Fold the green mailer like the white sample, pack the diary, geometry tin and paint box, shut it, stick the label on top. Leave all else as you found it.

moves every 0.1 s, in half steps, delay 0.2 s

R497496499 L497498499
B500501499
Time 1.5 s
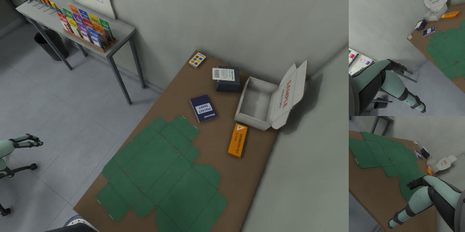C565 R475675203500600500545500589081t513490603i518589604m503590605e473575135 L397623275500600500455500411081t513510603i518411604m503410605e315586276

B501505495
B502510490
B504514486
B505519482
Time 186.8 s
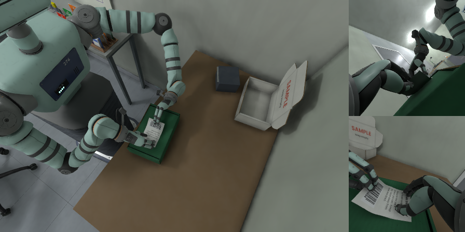C565 R474678306540587529574488434033t514517604i518563605m504563605e388691284 L483675325468550420519587547000t513465604i518457605m504456605e487630426

Rm500501501 Lt500501500i500498500m500498500
Rt496495500 Lt500502500i500497500m500497500
Lt500503500i500497500m500497500
Rt496494500 Lt500508500i500492500m500492500
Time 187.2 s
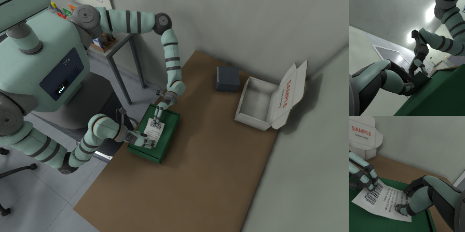C565 R475678306541587529574487434033t514517605i518563605m503562605e388691284 L482675325468550420519587547000t512467604i518455605m504454605e487630426

Lt501510500
Rt495494501m500502501 Lt501509500
Lt501507500
Li500499500m499499500
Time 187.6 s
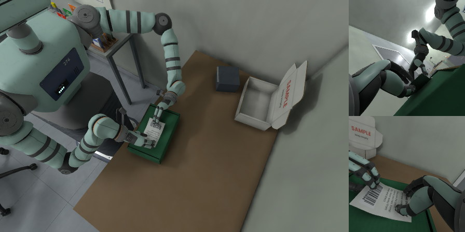C565 R475678306541587529574487434033t514517604i518563605m503562605e388691284 L483675325468550420519587547016t513476604i518448605m504447605e487630426

Rt495493500m500502500
Rm500502500 L507496517t501500501
Rt494493500 L518496544
Rt492494500 L525494566t500498500
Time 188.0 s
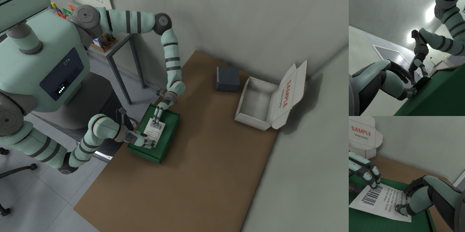C565 R475678306541587529574488434035t515516605i518563605m504563605e388691284 L483675326468550420519587546021t513480604i518447605m503446605e487630426

L528492573t499498500
Rt491497499 L519502553t499496500
Rt491497499m499501500 L508520519
Rt491497499m499500500 L499522498
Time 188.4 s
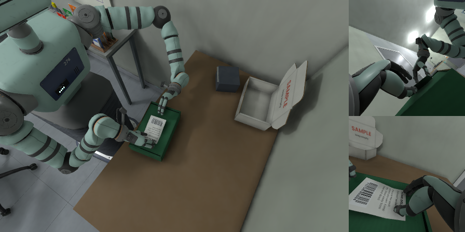C565 R475678307541587529574487434037t515514605i518563605m504564605e388691284 L488675339468550420518587546018t513477605i518447605m503446605e485628435

Rt490497499 L498510494
R502506506m500499500
R509506522t490498500 Lt499505501
R514506535e521496509 Lt499506501
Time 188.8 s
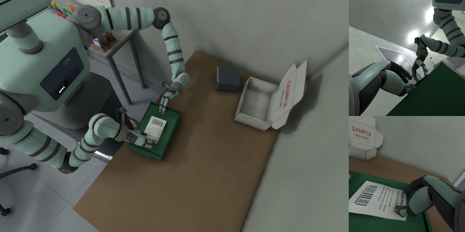C565 R475678308541587529574487434037t512514604i518563605m503564605e388691284 L489677340468550420519586547011t513471604i518447605m503446605e485630434

R517508543t499497501i500499500e526490496 Lt499507501
R520510544t504495502i501500500e528486489 Lt499508501
R521510546t506493502i501500500e529484491 L499502498t499509501
R521510546t507491502i500501500e529482492 Lt499510501
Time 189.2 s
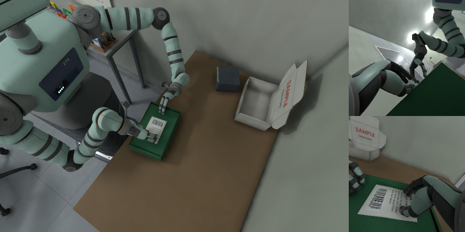C565 R478678315540587528574487434030t505521603i518563605m503564605e394689286 L488677339468550420519586547011t513471604i518447605m503446605e485630434

R519510546t507488503e531482492
R518508544t506487502i499500500e534480493 Lt499511502
R517506543t504488502e533480497 Lt499512502
R514494533t501490501e533478497 L500490500
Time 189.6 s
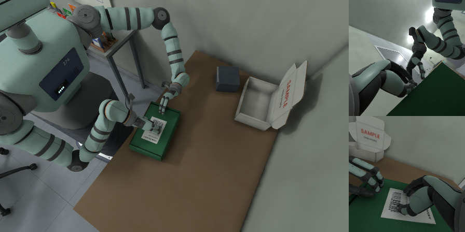C565 R482678324541587528574487434033t514518604i518563605m503563605e402685285 L488677339468550420519586547012t513471603i518447605m503446605e485630434

R507472517e534476493 L500468500t498513502
R502462504t498498500e526478494 L498462501
R496474502t497505499e512488497 L495476498t500500501
R494488500t497506499e503494497 Lt501494499
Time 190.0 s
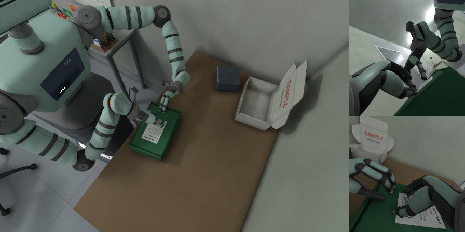C565 R485675329540587528574487434042t515509606i517563605m503564605e408681285 L489673339468550420518586547024t512483605i518447605m503446605e485626436

Rt498506499 L495496498t501492499
hold
R495484487t500495500i500507500m500507500e505494487 L500488506t500503499i500493500m500494500
R486458467t500488500i500512500m500512500e505490481 L504470516t500510500i500488500m500488500
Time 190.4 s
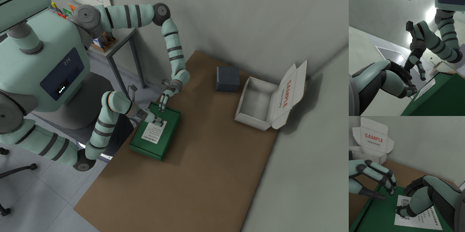C565 R484673329541587528574487434036t512515604i517563605m503564605e409680285 L488672339468550420519587547017t513476605i518447605m503446605e485626436

R476446447e497494477 L507458523t500516500i500483500m500485500
R471454434e486498471 L508456529t500517500i500483500m500483500
R469464429e479500465 L508458531
R470466426e478496457 L511460532
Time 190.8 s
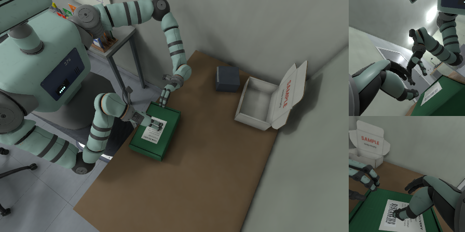C565 R480664318541587529574487434058t512504605i517574605m503575605e408679280 L490665344468550420519586547047t513490605i518430605m503431605e484620441

R469468424e478488446 L511460532
R469468424e476486447 L511462532
R477474443 L508470525
R488486475 L503484512
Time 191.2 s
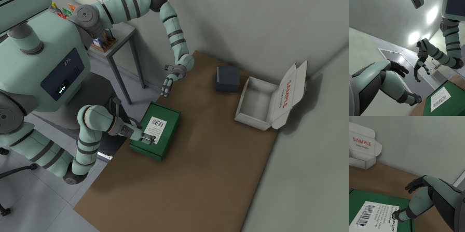C565 R473657302541587529574487434060t512503604i517575605m503575605e402678270 L493656351468550420519586547060t512497604i518424605m503424605e481614447

hold
hold
hold
hold
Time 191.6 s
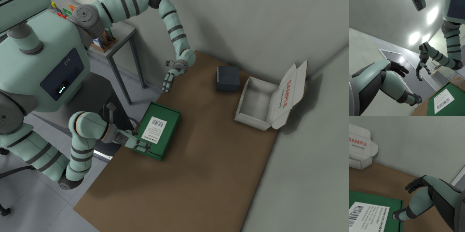C565 R472656299541587529574487434060t512503604i517575605m503575605e401677268 L494655353468550420519587547060t512497604i518424605m503424605e480613448

hold
L493498499
R496496502
hold
hold
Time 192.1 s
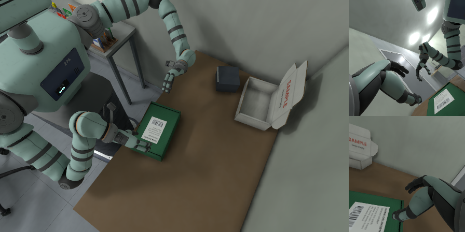C565 R472656299541587528574487434060t512503604i517575605m503575605e402677268 L494655353468550420519587547060t512497604i518424605m503424605e480613448

hold
hold
hold
hold
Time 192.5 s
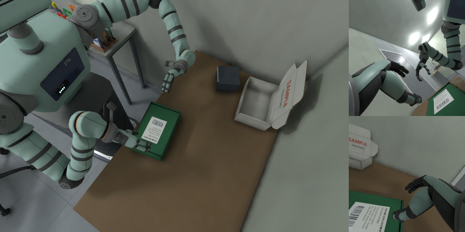C565 R472656299541587528574487434060t512503604i517575605m503575605e402677268 L494655353468550420519587547060t512497604i518424605m503424605e480613448

hold
hold
hold
hold
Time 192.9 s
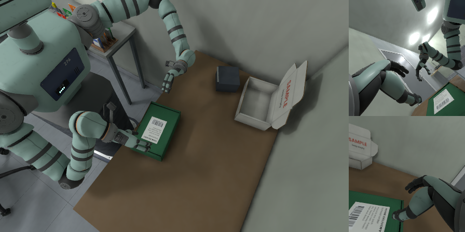C565 R472656299541587528574487434060t512503604i517575605m503575605e402677268 L494655353468550420519587547060t512497604i518424605m503424605e480613448

done
